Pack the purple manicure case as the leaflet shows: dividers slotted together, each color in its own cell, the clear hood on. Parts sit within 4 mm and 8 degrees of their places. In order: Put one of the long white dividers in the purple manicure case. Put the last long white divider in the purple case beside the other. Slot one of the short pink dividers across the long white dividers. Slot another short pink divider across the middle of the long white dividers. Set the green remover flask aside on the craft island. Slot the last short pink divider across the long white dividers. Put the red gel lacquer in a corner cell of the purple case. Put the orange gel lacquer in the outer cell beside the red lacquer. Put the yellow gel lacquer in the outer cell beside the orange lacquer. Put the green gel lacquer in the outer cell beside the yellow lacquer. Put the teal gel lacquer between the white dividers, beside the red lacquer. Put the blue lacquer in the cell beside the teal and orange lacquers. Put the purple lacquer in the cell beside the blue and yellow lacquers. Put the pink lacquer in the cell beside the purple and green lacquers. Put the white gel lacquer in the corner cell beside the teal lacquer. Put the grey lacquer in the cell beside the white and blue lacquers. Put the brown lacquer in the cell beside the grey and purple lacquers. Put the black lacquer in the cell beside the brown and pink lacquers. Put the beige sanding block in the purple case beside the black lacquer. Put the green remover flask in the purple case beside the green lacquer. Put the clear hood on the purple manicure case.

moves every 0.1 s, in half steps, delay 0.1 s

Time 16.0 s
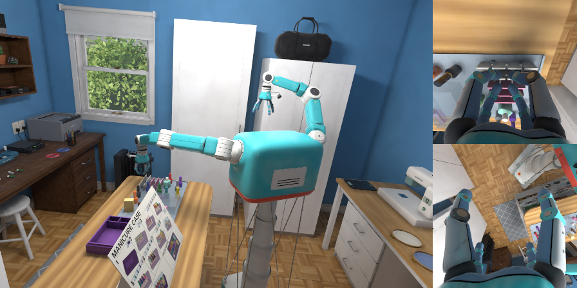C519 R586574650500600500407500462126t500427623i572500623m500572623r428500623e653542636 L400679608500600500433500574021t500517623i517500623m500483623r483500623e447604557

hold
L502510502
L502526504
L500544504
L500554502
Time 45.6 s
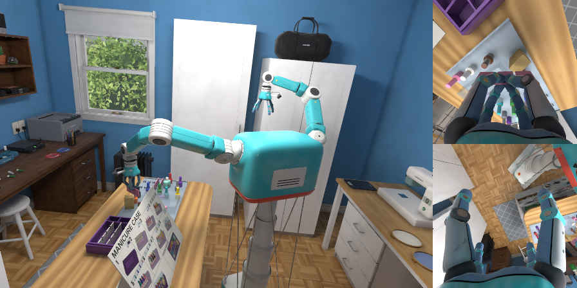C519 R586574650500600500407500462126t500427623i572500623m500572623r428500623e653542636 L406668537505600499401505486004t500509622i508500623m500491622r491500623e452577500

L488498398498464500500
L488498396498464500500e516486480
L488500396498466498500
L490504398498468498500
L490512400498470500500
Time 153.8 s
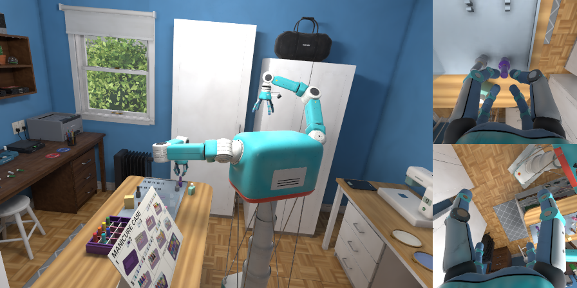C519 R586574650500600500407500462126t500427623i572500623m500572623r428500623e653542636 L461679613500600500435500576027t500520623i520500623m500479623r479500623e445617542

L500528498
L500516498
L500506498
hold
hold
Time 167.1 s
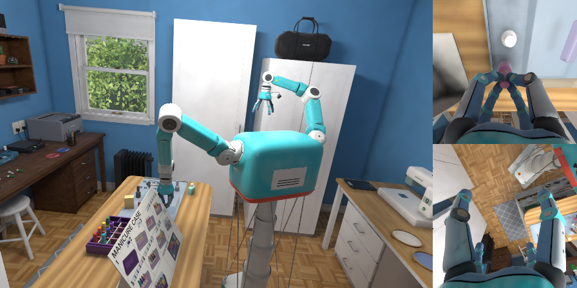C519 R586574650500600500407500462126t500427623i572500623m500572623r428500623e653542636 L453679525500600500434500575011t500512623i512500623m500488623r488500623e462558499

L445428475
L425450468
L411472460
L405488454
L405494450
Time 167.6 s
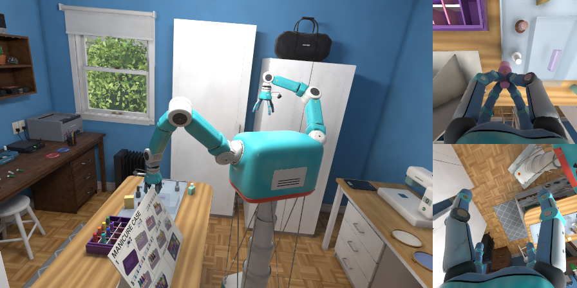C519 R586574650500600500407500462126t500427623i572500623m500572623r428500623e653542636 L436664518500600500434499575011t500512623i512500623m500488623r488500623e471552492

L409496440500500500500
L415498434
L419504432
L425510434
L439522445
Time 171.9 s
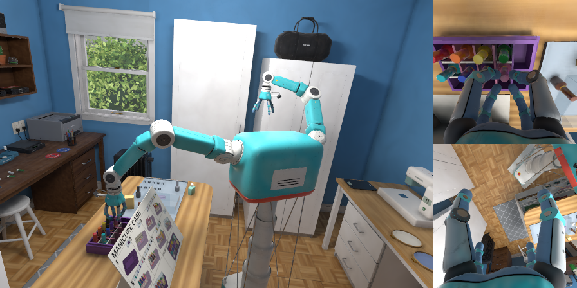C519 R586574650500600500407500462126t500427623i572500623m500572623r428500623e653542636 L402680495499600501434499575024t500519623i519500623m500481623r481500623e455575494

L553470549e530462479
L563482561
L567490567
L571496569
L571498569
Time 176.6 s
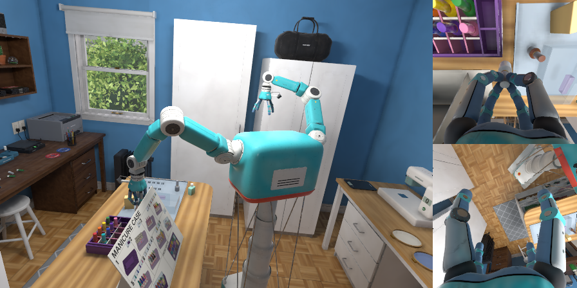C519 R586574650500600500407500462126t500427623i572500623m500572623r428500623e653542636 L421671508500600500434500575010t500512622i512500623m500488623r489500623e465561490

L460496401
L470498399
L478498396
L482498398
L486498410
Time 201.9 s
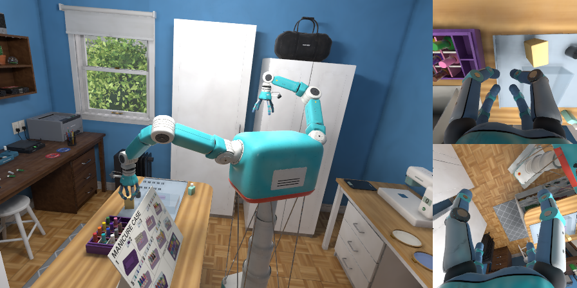C519 R586574650500600500407500462126t500427623i572500623m500572623r428500623e653542636 L407673529500600499435500576028t500521623i521500623m500479623r480500623e454574498

L492498604
L494500602
L494502600502500500500e475546547
L494504594
L496504582
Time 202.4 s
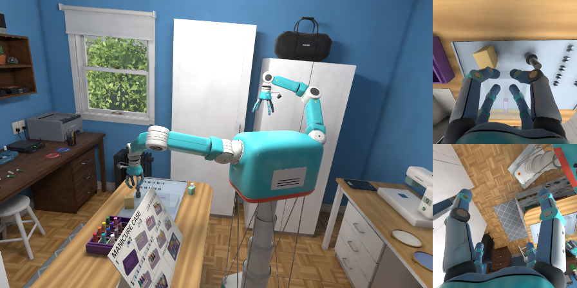C519 R586574650500600500407500462126t500427623i572500623m500572623r428500623e653542636 L405674561500600500435500576028t500521623i521500623m500479623r480500623e445589511

L497510562
L499512536
L500512514
L500506502
hold
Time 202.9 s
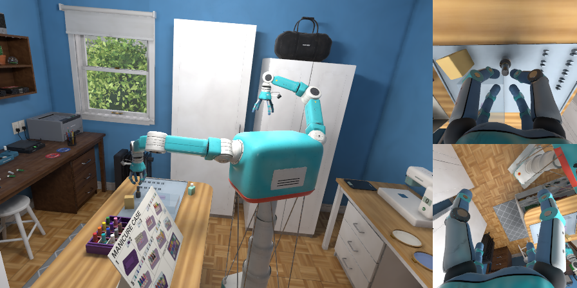C519 R586574650500600500407500462126t500427623i572500623m500572623r428500623e653542636 L404677572500600500435500576028t500521623i521500623m500479623r480500623e443595517

hold
hold
hold
L500506500
L500516500
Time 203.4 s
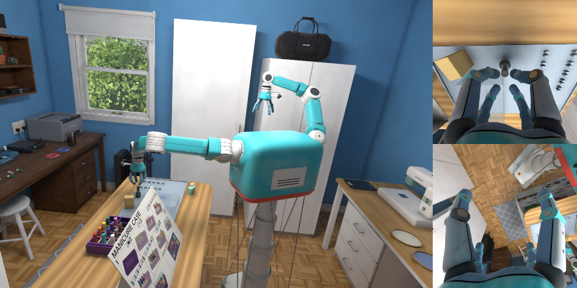C519 R586574650500600500407500462126t500427623i572500623m500572623r428500623e653542636 L404677573500600500435500576028t500521623i521500623m500479623r480500623e443595517

L500528500
L500532498
L500526498
L500518498
hold
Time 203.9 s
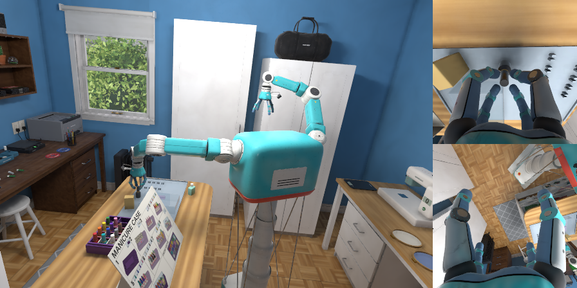C519 R586574650500600500407500462126t500427623i572500623m500572623r428500623e653542636 L404685573500600500435500576028t500521623i521500623m500479623r480500623e442599519

L502500500
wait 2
Lt500496500i497500501m500505500r505500500
Lt500495500i496500501
Lt500495500i495500500m500506500r506500500
Lt500495500i494500500m500506500r506500500
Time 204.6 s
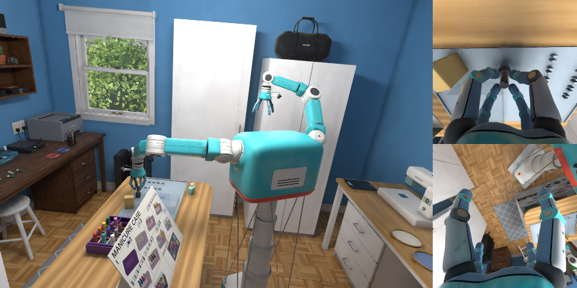C519 R586574650500600500407500462126t500427623i572500623m500572623r428500623e653542636 L404686573500600500435500576022t500518623i519500624m500482624r483500623e442600520

Lt500495500i494500500m500506500r506500500
Lt500495500i494500500m500506500r506500500
Lt500499500i498500499m500502499r503500499
Lt500495497i492500495m500509495r508500495
Lt500491494i486500491m500515491r514500491
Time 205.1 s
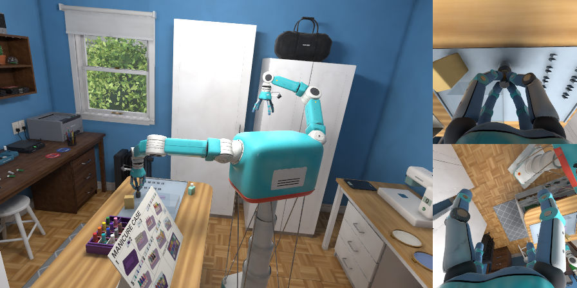C519 R586574650500600500407500462126t500427623i572500623m500572623r428500623e653542636 L404685573500600500435500576013t500513624i514500625m500487625r488500625e442600520

L500498498t500488493i482500489m500518489r517500489
L500496498t500489494i483500491r516500491
L500484498m500517490
L500470496
L502448490500498500500
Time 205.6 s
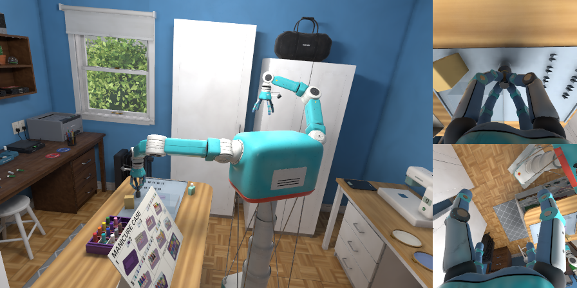C519 R586574650500600500407500462126t500427623i572500623m500572623r428500623e653542636 L404685573500600500435500576010t500512623i513500623m500488623r489500623e442599519

L504430478
L505428456
L507436434
L508450414
L510466404
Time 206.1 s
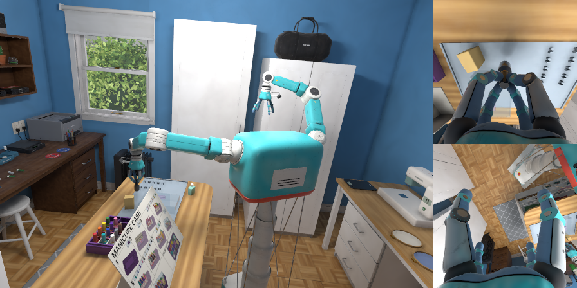C519 R586574650500600500407500462126t500427623i572500623m500572623r428500623e653542636 L405669564500600500434500575010t500512623i513500623m500488623r489500623e446587510

L510478398
L510488396
L510494392
L510496392
L510496392
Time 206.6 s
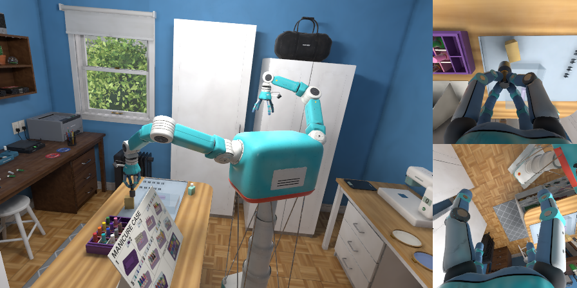C519 R586574650500600500407500462126t500427623i572500623m500572623r428500623e653542636 L407664536500600500434500575010t500512623i513500623m500488623r489500623e455572497

L510498392
L510498392e527480473
L510498392
L510500402
L508506416
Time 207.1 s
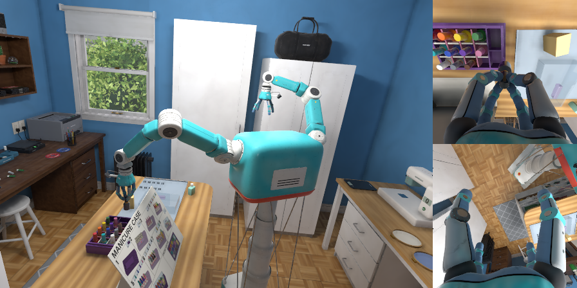C519 R586574650500600500407500462126t500427623i572500623m500572623r428500623e653542636 L410664504500600500434500575010t500512623i513500623m500488623r489500623e464563489

L505522442
L501538468
L502536488
L500524496500500500500
L502512498
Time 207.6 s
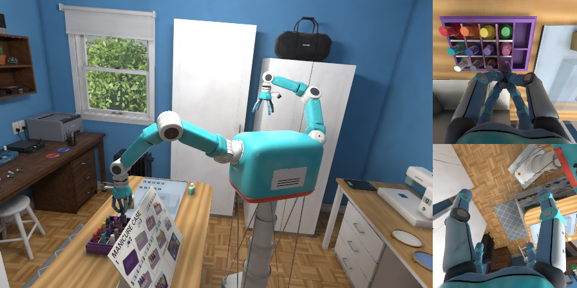C519 R586574650500600500407500462126t500427623i572500623m500572623r428500623e653542636 L410671493500600500434500575010t500512623i513500623m500488623r489500623e462566489

hold
hold
hold
hold
L500504502
L500514502498500502500
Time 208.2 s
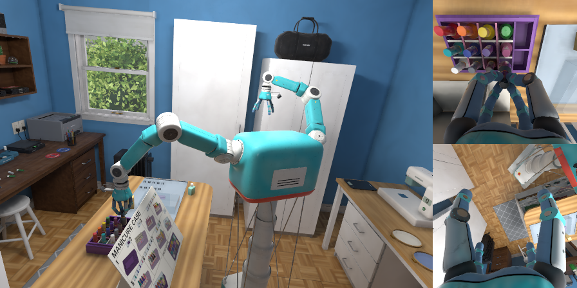C519 R586574650500600500407500462126t500427623i572500623m500572623r428500623e653542636 L410673493500600500434500575010t500512623i513500623m500488623r489500623e462567489

L502520502
L500522500498502500500
L500530500
L500538500500500500500
L500534498
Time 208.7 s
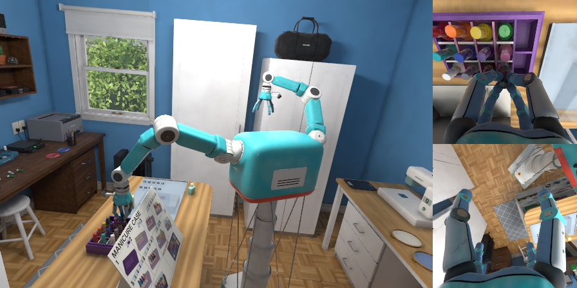C519 R586574650500600500407500462126t500427623i572500623m500572623r428500623e653542636 L411681493499600499435501576010t500512623i513500623m500488623r489500623e458571491

L500522498m501517491
L502510500m501517491
Lm501517491
Lm501517490
Lm501517490
Lm501517490r515501492
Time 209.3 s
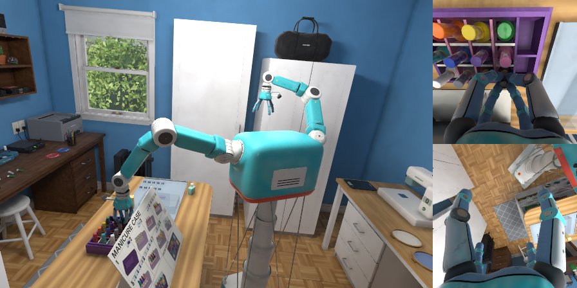C519 R586574650500600500407500462126t500427623i572500623m500572623r428500623e653542636 L411685493499600499434500575010t500512623i513500623m500488623r489500623e456574493

Lm501517490
Lt500494497i491500496m501509496r508500496
Lt500499500i499500500m500501500r501500500
L500496500t500502500i501500500m500499500r499500500
L500496500t500503500i503500500m500498500r497500500
L500490498t500504499i503500499m500497499r496500499
L500478498t500507499i508500499m500491499r491500499
L500462506500496500500t500515500i515500500m500483500r484500500
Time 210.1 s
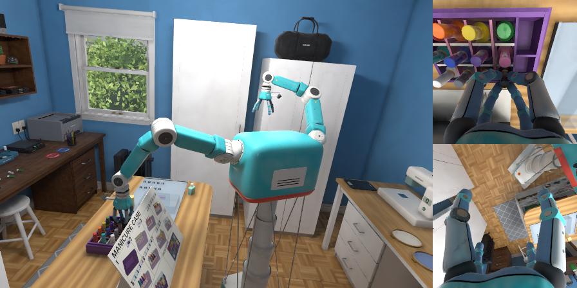C519 R586574650500600500407500462126t500427623i572500623m500572623r428500623e653542636 L411684493499600499434500575016t500516623i516500623m500486624r486500623e456574493

L496446518500490500500t500518500i519500500m500480500r480500500
L491446540500480500500i514500500
L485458570500470500500t500507500r490500500
L482472586502466500500
L482484588502464500500
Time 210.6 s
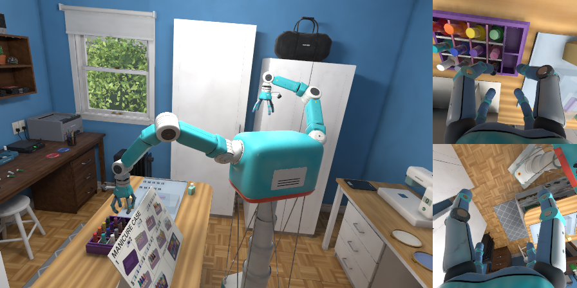C519 R586574650500600500407500462126t500427623i572500623m500572623r428500623e653542636 L409673502499600499424500565056t500535623i535500623m500465623r466500623e459568492

L482492588500462500500
L482496586500462500500
L480500588502462502500t500501500
L480504590502462502500
L482510588500464500500
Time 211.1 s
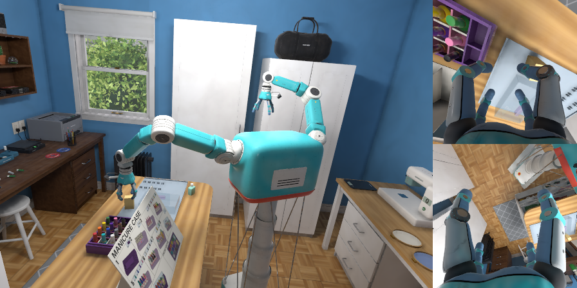C519 R586574650500600500407500462126t500427623i572500623m500572623r428500623e653542636 L404671527500600500406500535058t500536623i536500623m500464623r464500623e454573497

L484516576500470500500
L489518556502480500500
L495518530502490502500
L498514510500496502500
L500506500
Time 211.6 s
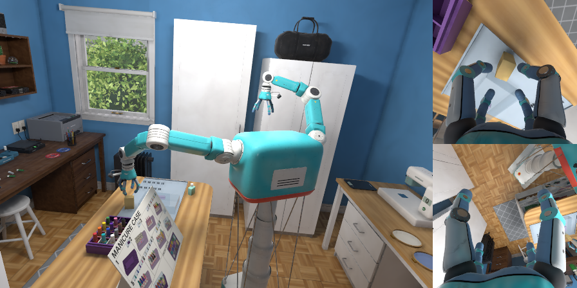C519 R586574650500600500407500462126t500427623i572500623m500572623r428500623e653542636 L400676545500600500401500513059t500536623i536500623m500464623r464500623e448584504

hold
hold
L502498498
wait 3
L502506498
L502518498500498500500
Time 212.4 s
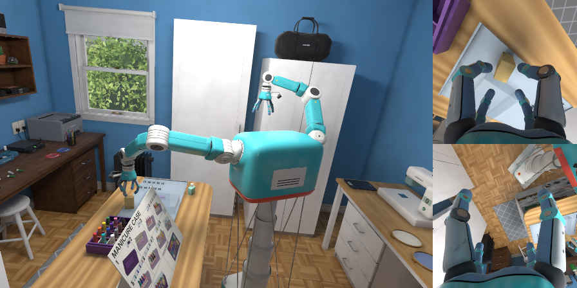C519 R586574650500600500407500462126t500427623i572500623m500572623r428500623e653542636 L400677545500600500401500512059t500536623i536500623m500464623r464500623e448585504

L502530496
L500536496
L500530498
L502520500
L502508500
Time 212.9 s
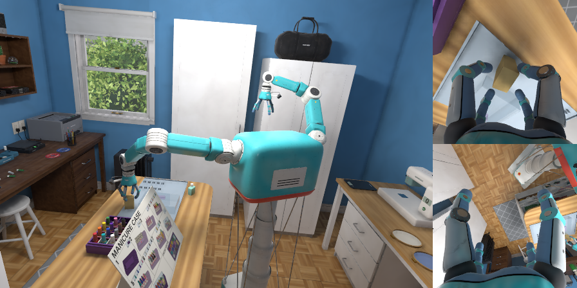C519 R586574650500600500407500462126t500427623i572500623m500572623r428500623e653542636 L400685544500600500401500512059t500536623i536500623m500464623r464500623e446589506

hold
L500498498
hold
Lt500497500i496500500m500504500r504500500
Lt500496500m500505500
Lt500496500i495500500m500505500r504500500
Lt500496500i496500500m500505500r504500500
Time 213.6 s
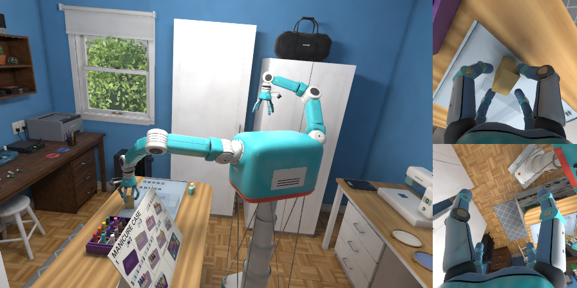C519 R586574650500600500407500462126t500427623i572500623m500572623r428500623e653542636 L400686544500600500401500512054t500534623i533500623m500467623r466500623e446590506

Lt500496500i496500500m500505500r504500500
Lt500501500i496500500m500501500r504500500
Lt500501500i496500500r504500500
Li496500500r504500500
Li496500500r504500500
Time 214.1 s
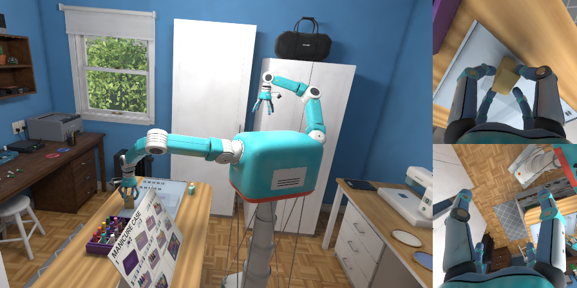C519 R586574650500600500407500462126t500427623i572500623m500572623r428500623e653542636 L400686544500600500401500512050t500533623i528500623m500469623r472500623e446590506

Li496500500r504500500
Li496500500r504500500
Li496500500r504500500
Li496500500r504500500
Li495500500r504500500
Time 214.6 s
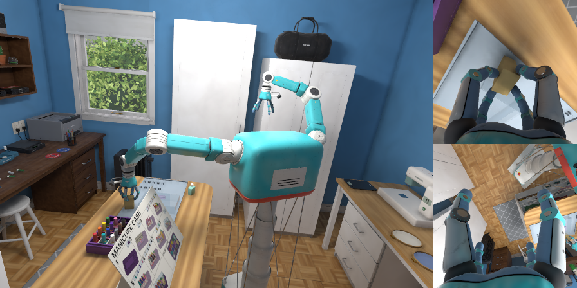C519 R586574650500600500407500462126t500427623i572500623m500572623r428500623e653542636 L400686544500600500401500512050t500533623i522500623m500469623r477500623e446590506

Lt500496499i495500498m500507498r505500498
Lt500491498i489500495m500513496r511500495
L500496500t500488496i484500491m500518493r516500492
L500486500i484500492m500516494
L502472496500500498500i485500493
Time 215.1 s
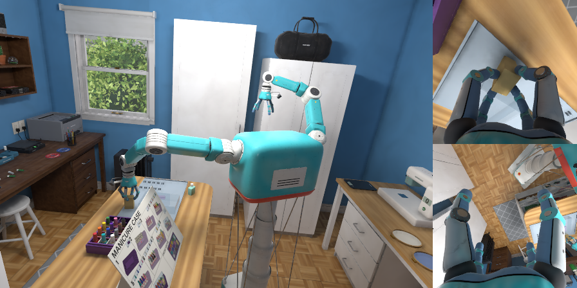C519 R586574650500600500407500462126t500427623i572500623m500572623r428500623e653542636 L400686545500600500401500512045t500530623i520500622m500472622r479500622e446590506

L504450486496504496500t500490497
L505434472492506494500
L509438446488510492500
L514454422486512490500
L518472406484512488500
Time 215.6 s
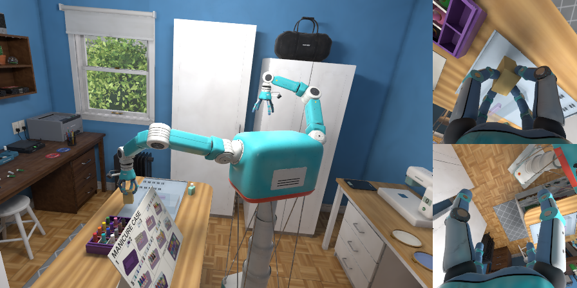C519 R586574650500600500407500462126t500427623i572500623m500572623r428500623e653542636 L402672536504600493402506517045t500530622i520500622m500472622r479500622e449582503

L518486398484512488500
L516494404486512490500
L516498414488510490500
L513502434492508492500e508494488
L507504454494504496500
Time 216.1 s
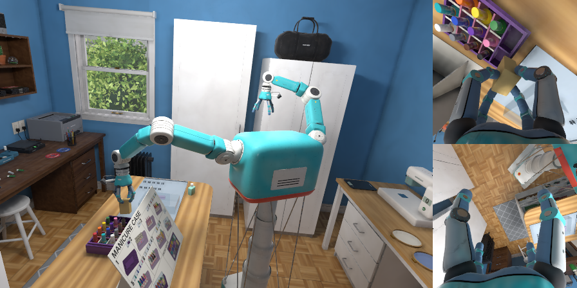C519 R586574650500600500407500462126t500427623i572500623m500572623r428500623e653542636 L407670510512597479405518526045t500530622i520500622m500472622r479500622e453575498

L503508476
L502510490
L502506498
hold
hold
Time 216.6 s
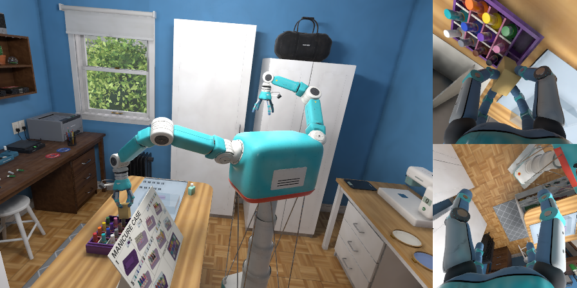C519 R586574650500600500407500462126t500427623i572500623m500572623r428500623e653542636 L407672506513596477406519527045t500530622i520500622m500472622r479500622e453575497

hold
L500498500
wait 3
L502504498502506500500i486500494
L502510500502510498500
L500510500
L500506498500502500500
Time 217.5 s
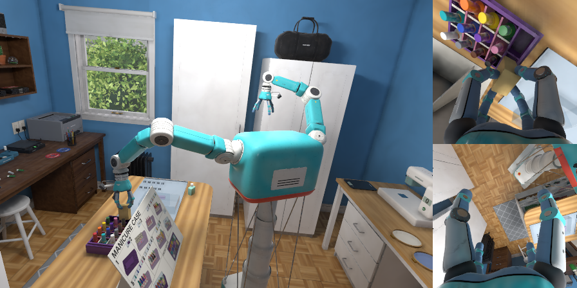C519 R586574650500600500407500462126t500427623i572500623m500572623r428500623e653542636 L407674506513597477407520531045t500530622i520500622m500472622r479500622e453576498

L498504500
L496500504
L496500506
L496500504
L498502502
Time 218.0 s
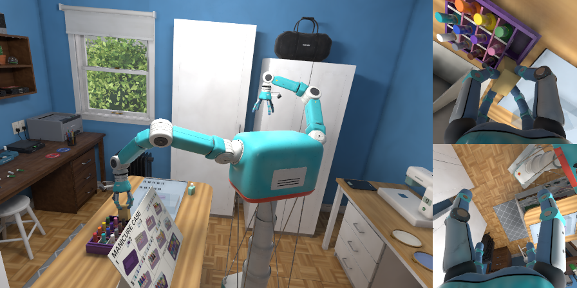C519 R586574650500600500407500462126t500427623i572500623m500572623r428500623e653542636 L407675507513597477407519531045t500530622i520500622m500472622r479500622e452577498

L500506498502500502500
L504512492508500506500
L508516486516500510500
L510518484522500512500
L510522484522500512500
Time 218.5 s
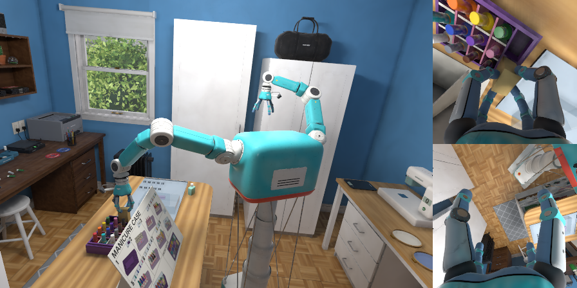C519 R586574650500600500407500462126t500427623i572500623m500572623r428500623e653542636 L407679505508599485406512532045t500530622i520500622m500472622r479500622e453576497

L510524486522500512500
L508522488520500512500
L504516492512500508500
L502512496
hold
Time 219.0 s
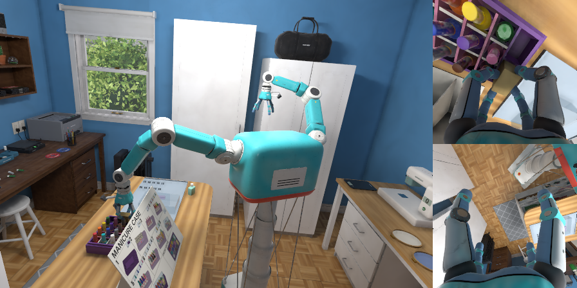C519 R586574650500600500407500462126t500427623i572500623m500572623r428500623e653542636 L409685503499600501406499533045t500530622i520500622m500472622r479500622e455574495

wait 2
Lt500504500i503500500m500497500r496500500
Lt500507500m500496500r497500500
Lt500507499m500497499r497500499
Lt500504500i503500499m500497499r497500499
Lt500499500i503500500m500497500r499500500
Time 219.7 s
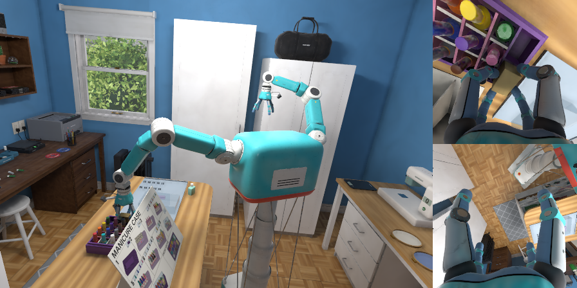C519 R586574650500600500407500462126t500427623i572500623m500572623r428500623e653542636 L409685502499600501406499533054t500536622i522500622m500469622r476500622e454575495

Lt500497501m500498501r500500501
Li501500501m500500501
Lm500500501r500500501
hold
hold
L502486500
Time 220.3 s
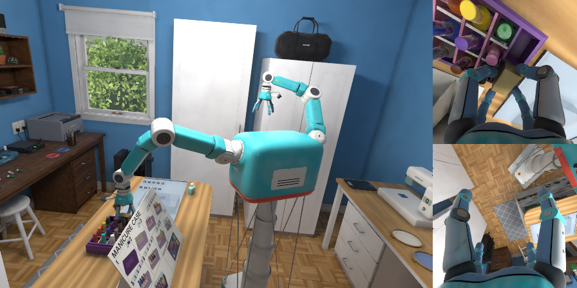C519 R586574650500600500407500462126t500427623i572500623m500572623r428500623e653542636 L409685502499600501406499533054t500534623i525500623m500467623r475500623e454575495

L502472502
L508458508500502500500
L516454518500506500500
L533460541500512500500
L549470565500516500500
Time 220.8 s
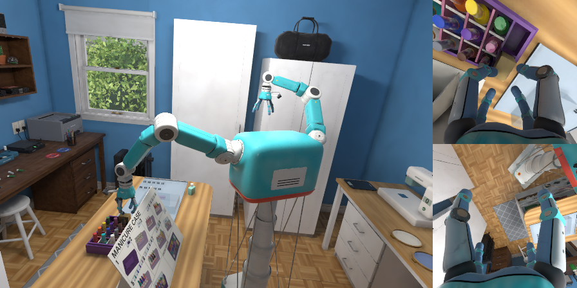C519 R586574650500600500407500462126t500427623i572500623m500572623r428500623e653542636 L411677506499600501407499536054t500534623i525500623m500467623r475500623e458569494

L560482577500518500500
L564490583500520498500e508486502
L568494585500524498500
L568496587500526500500
L568498587500526500500
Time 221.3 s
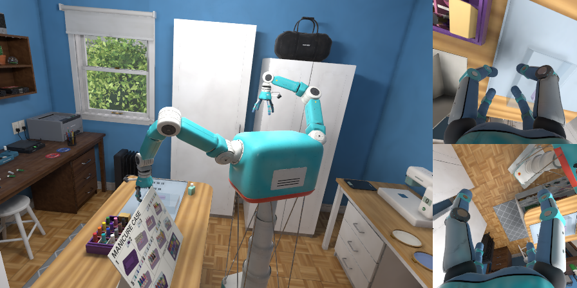C519 R586574650500600500407500462126t500427623i572500623m500572623r428500623e653542636 L429673528499600500416499554054t500534623i525500623m500467623r475500623e461563494

L568500589500526500500
L568500587500526500500
L568500587500526498500
L568498589500526498500
L568498589500526500500
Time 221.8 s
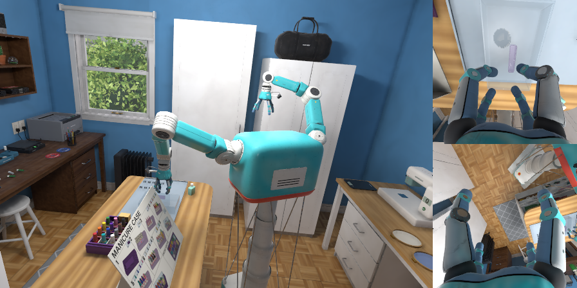C519 R586574650500600500407500462126t500427623i572500623m500572623r428500623e653542636 L447674552500600500432500573054t500534623i525500623m500467623r475500623e456569498

L570500587500526500500
L568500587500526500500
L566500587500524500500
L568500587500524498500e470590577
L566502583500522498500
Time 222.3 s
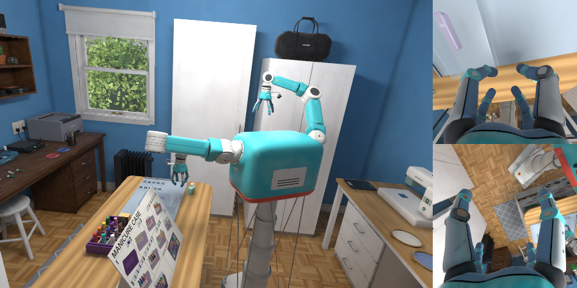C519 R586574650500600500407500462126t500427623i572500623m500572623r428500623e653542636 L466674576500600500451500587054t500534623i525500623m500467623r475500623e445591509

L562506579500520500500
L555512569500516500500
L545516555502512500500
L529520533502508500500
L514518514
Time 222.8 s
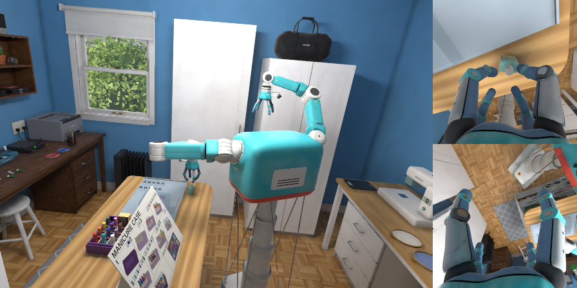C519 R586574650500600500407500462126t500427623i572500623m500572623r428500623e653542636 L481677594500600500466500594054t500534623i525500623m500467623r475500623e443611532

L504510502
L500502498500500500500
L500498498
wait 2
L500506498t500492500i497500500m500508500r503500500
L498514498t500488500m500511500
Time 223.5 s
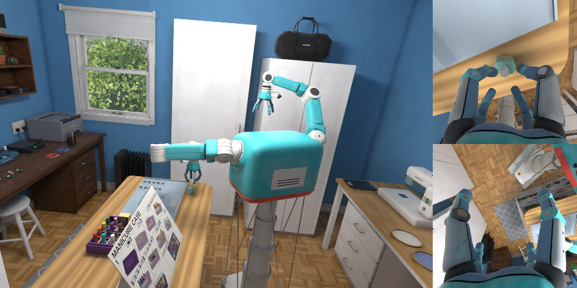C519 R586574650500600500407500462126t500427623i572500623m500572623r428500623e653542636 L482679595500600500467500594054t500534623i525500623m500467623r475500623e443614534

L498526500t500495500i498500500m500503500r502500500
L500532500t500493497i486500495m500512496r514500495
L502528498500502500500t500497500i499500500m500503500r501500500
L500518498t500493498i493500497m500509497r507500497
Lt500487495i485500492m500518492r515500492
